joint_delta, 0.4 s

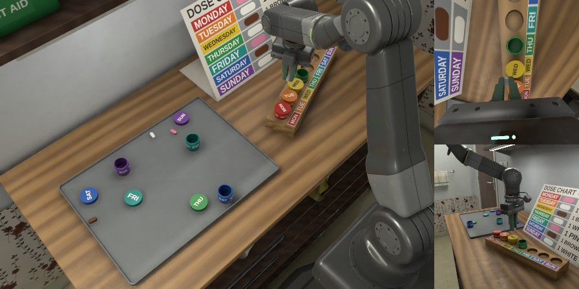R joints 16 42 75 0 63 -129, 574 -212 949, 0 0 -100, -92 -39 0, 9. Torso joints 451. Base. Camera 45 540 1856, 44 -39 -81, -68 -74 -2

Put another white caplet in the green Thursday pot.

R566547437498516464491 B500500500
